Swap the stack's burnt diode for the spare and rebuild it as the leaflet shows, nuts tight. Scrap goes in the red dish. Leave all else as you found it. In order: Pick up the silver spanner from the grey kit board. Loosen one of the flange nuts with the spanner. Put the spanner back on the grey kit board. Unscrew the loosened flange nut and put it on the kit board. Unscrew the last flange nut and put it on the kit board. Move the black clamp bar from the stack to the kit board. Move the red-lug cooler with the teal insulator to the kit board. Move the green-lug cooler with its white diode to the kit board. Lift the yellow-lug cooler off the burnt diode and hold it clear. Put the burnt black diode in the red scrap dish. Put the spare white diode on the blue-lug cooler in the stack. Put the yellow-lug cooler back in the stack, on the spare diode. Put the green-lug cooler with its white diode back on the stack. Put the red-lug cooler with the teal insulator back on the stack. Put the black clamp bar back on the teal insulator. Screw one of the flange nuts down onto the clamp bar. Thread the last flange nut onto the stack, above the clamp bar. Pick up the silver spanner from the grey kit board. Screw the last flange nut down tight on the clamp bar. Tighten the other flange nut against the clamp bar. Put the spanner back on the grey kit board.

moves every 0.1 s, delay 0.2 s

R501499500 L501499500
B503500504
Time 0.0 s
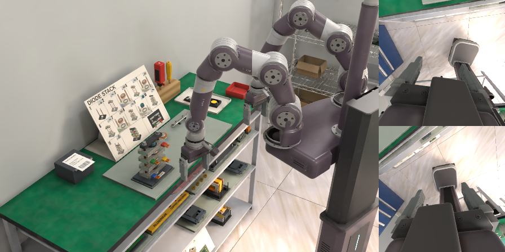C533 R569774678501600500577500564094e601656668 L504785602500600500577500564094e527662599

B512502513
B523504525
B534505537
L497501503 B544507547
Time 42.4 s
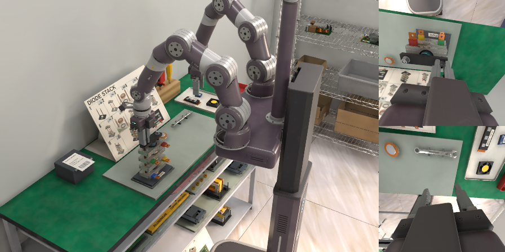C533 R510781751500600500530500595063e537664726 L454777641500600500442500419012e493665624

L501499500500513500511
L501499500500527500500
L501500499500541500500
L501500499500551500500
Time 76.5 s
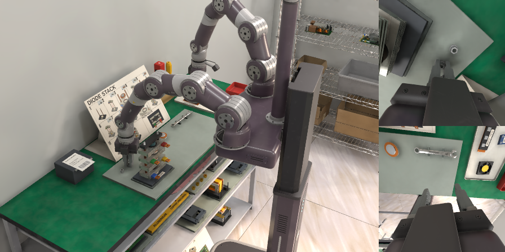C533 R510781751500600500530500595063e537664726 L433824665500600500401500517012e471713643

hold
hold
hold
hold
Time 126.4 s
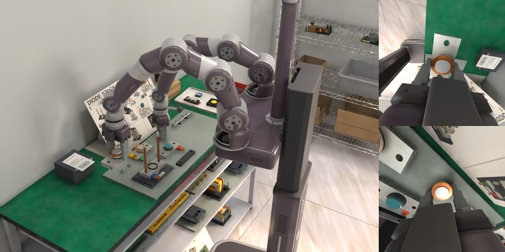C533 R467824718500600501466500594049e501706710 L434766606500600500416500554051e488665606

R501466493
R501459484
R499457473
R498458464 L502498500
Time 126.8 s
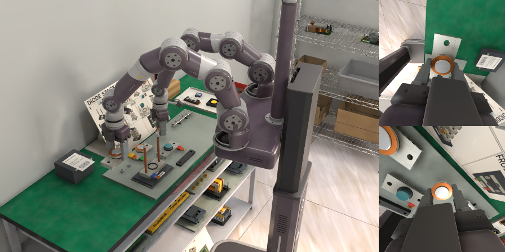C533 R467812715500600501466499594049e503695707 L434767606500600500416500554051e488665605

R497460460
R497461459499500500500
R497462458
R498462458
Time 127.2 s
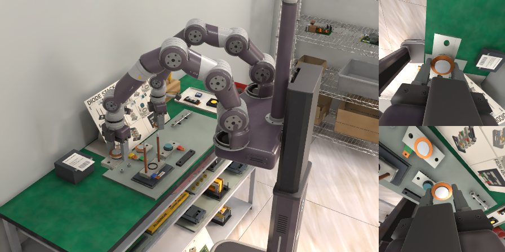C533 R465795699500600501466499594049e508682696 L434767606500600500416500554051e488665606

R498462458
R497462457
R497465456
R497468454
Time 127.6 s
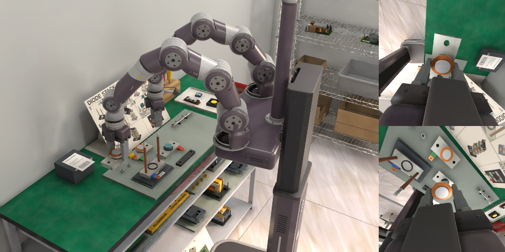C533 R464779681500600501466499594049e514673686 L434767606500600500416500554051e488665606

R497473454
R497479456
R498489465
R499497475
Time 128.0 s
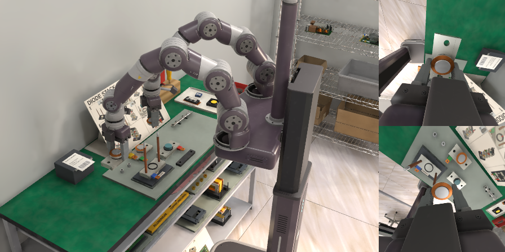C533 R462768662500600501467499594049e517670676 L434767606500600500416500554051e488665606

R499509481
R500520483
R501529489
R501533496
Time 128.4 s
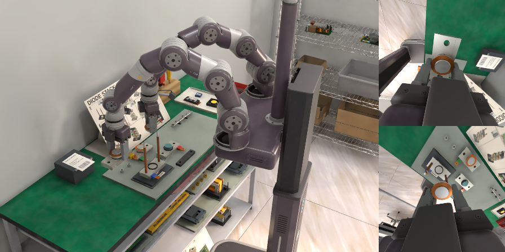C533 R461772652500600501466499594049e515674671 L434767606500600500416500554051e488665606

R501535500
R501534501
R502529501
R502522501
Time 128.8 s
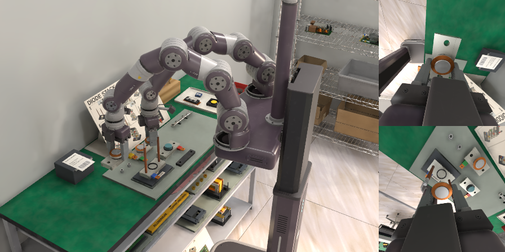C533 R461787651500600501466499594049e510683669 L434767606500600500416500554051e488665606

R502512501
hold
hold
hold
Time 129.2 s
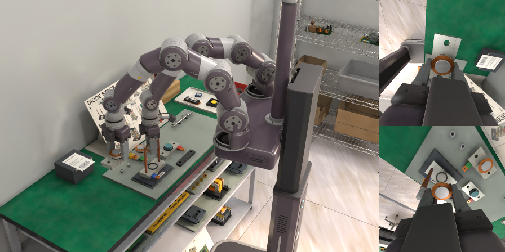C533 R461794651500600501466499594049e508687668 L434767606500600500416500554051e488665606

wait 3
R502506500
R502515500
R501523501499501500500
R501527501
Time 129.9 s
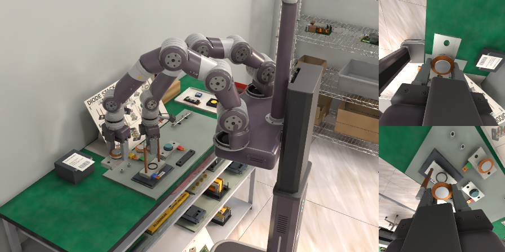C533 R461796651500600501466499594049e507690668 L434767606500600500416500554051e488665606

R502528501
R502526500
R502519500
R502512501
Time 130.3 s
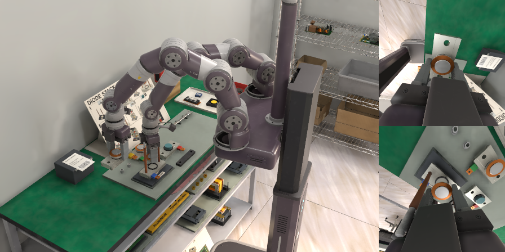C533 R461808651501600500467500595049e504699667 L434767606500600500416500554051e488665606

R501508501
R501507501
R501503500
hold
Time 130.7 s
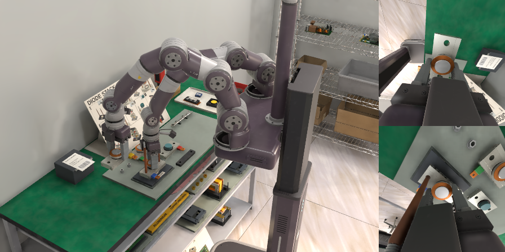C533 R461814651500600500467500595049e503702667 L434767606500600500416500554051e488665606

hold
R502501500500500500514
hold
hold
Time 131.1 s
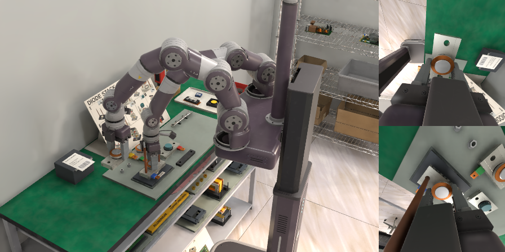C533 R461814651500600500467500595049e503703666 L434767606500600500416500554051e488665606

hold
hold
hold
R501493501
R501484501
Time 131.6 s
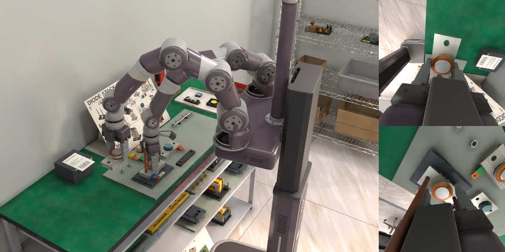C533 R461814651500600500467500595063e503703666 L434767606500600500416500554051e488665606

R501473501
R502465500
R502460500
R502459500
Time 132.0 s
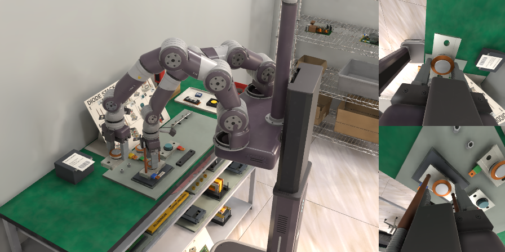C533 R461806651500600500467500595063e505695667 L434767606500600500416500554051e488665606

R501459501
R501459501
R501459501500499500500
R502459501
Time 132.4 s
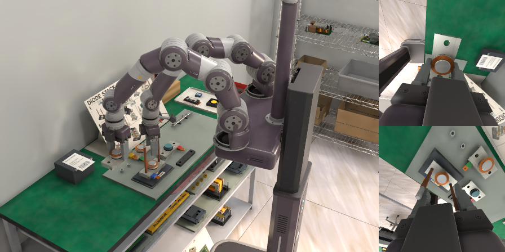C533 R461790651500600500467500595063e510683669 L434767606500600500416500554051e488665606

R503462507500498500500
R506470518500495499500
R507481523500494499500
R507491521500495499500
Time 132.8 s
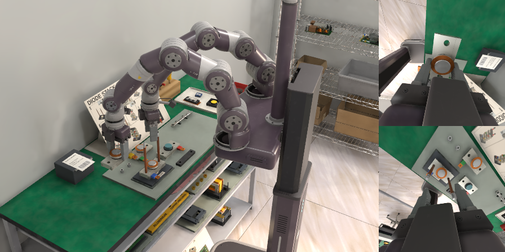C533 R462774653499600500465500594063e516673673 L434767606500600500416500554051e488665606

R507497521500496500500 L504497506
R507500523501496500500 L510496514
R509503532501495500500 L518495527
R512507543500493500500 L524495539
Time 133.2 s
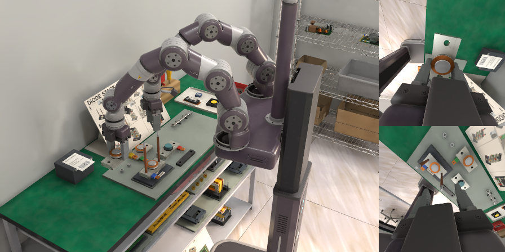C533 R464770662500600499458501591063e518670678 L435767607500600500416500554051e489664607

R514510550500492500500 L528494547
R514513552501492500500 L531494550
R513516551501492500500 L531495549
R513519549501491500500 L530495548
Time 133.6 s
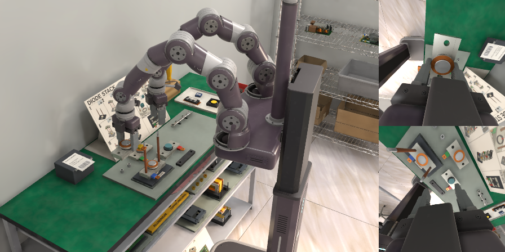C533 R468774681500600499449501586063e518668688 L444765624499600499416500554051e496660615

R513520548501491500500e493505527 L529498548e509498511
R513521549501492500500e492507528 L528502547
R513522549501492500500 L523508538
R513522549501491501500 L515514522
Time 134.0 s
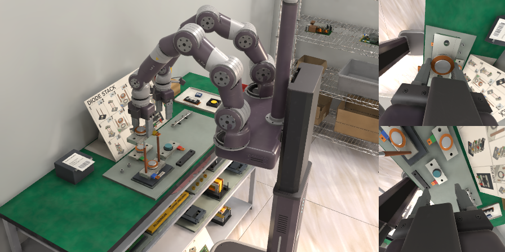C533 R473782701500600499438501579063e516671699 L456765645499600500416500554051e502659624

R513521549501491501500 L507514509
R513522548501492500500
R513522547501492500500
R512522547502492500500
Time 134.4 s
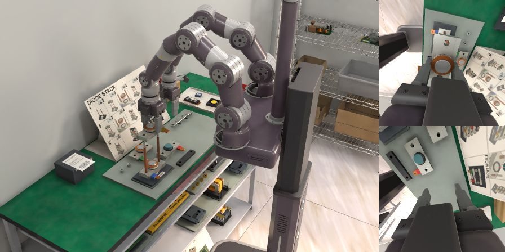C533 R479792722500600499429501570063e515677713 L461771654500600500416500554051e501662628

R512525545502491501500 L502498500
R511530541501491501500
R508530530501493500500
R504526515501495500500
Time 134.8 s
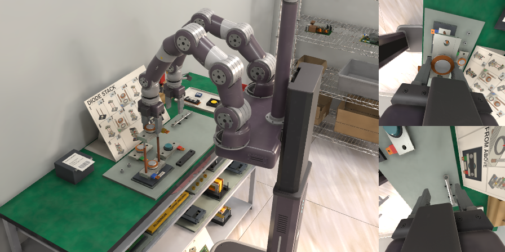C533 R483803742500600499420501560063e515687727 L462771654500600500416500554051e501662628

R501518504
hold
R501501499
hold
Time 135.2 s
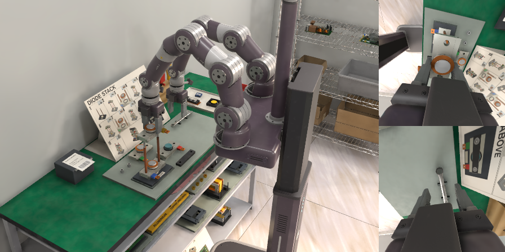C533 R485813748500600499417501555063e513694730 L462771654500600500416500554051e501662628

hold
hold
hold
hold
hold
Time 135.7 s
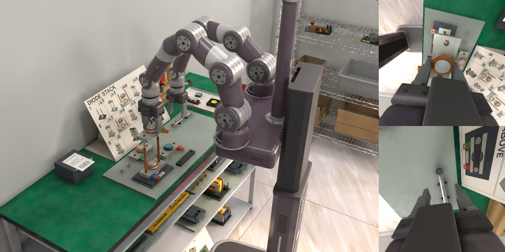C533 R485813748500600500417500555063e513694730 L462771654500600500416500554051e501662628

hold
R500498499 L500498498
R500498498
hold
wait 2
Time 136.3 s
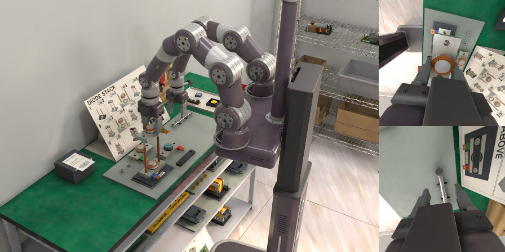C533 R485813747500600500417500555063e513694730 L461771653500600500416500554051e501662628

L502502499
L502507498
L502508498
L501505499
L501502499
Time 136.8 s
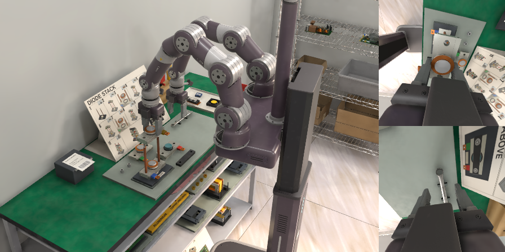C533 R485813747500600500417500555063e513694730 L462774653500600500416500554051e500663629

hold
hold
hold
L501506499
L501513499
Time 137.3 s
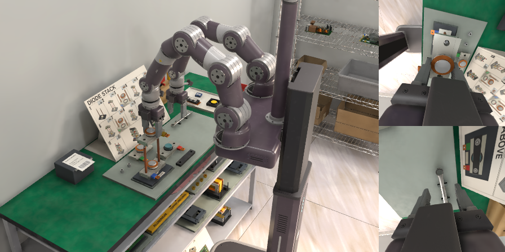C533 R485813747500600500417500555063e513694730 L462775653500600500416500554051e499664629

L501514499
L500509500500500500500
L501504499
hold
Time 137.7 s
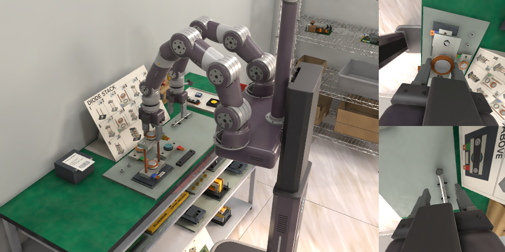C533 R484813747500600500417500555063e513694730 L462780653500600500416500554051e497667631

Le496499503
L501498499
hold
L501500499
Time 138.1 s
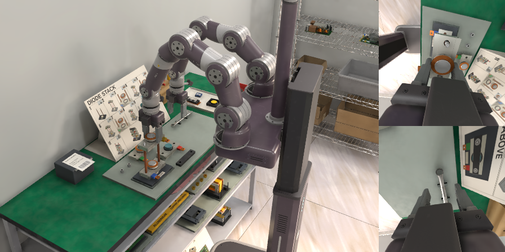C533 R485813747500600500417500555063e513694730 L462781653500600500416500554051e496667631

L501507499
L501516499
L501523499
L501527499
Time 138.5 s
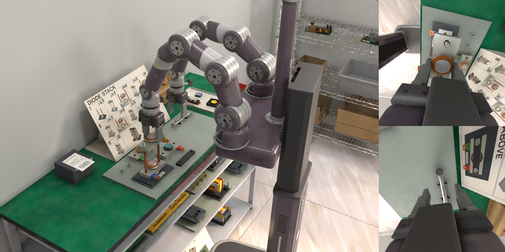C533 R485812747500600500417500555063e513694730 L462784653500600500416500554051e494670633

L501529499
L501529499
L502527499
L501523499
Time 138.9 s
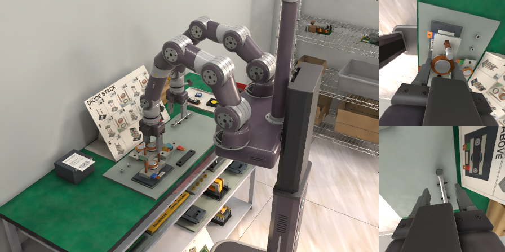C533 R485813747500600500417500555063e513694730 L461797653500600500416500554051e488679636

L501516499
L501510499
L501504499
hold
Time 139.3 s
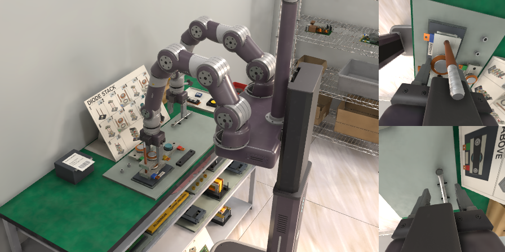C533 R484813747500600500417500555063e513693730 L461806653500600500416500554051e485685638

hold
L501500499500500500515
hold
hold
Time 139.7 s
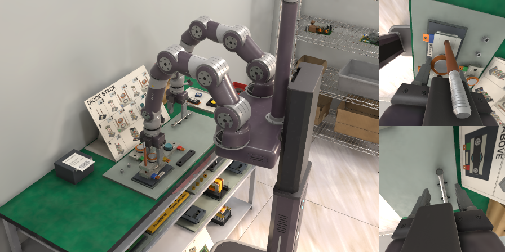C533 R485813747500600499417500555063e513694730 L461807653500600500416500554051e485686638

hold
hold
hold
L501494499
L501484499
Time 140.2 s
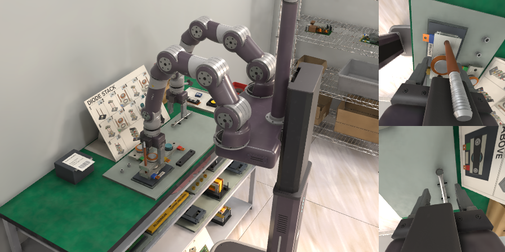C533 R485813747500600499417500555063e513694730 L462807653500600500416500554066e485686638

L501473499
L501465499
L501461500
L500460500
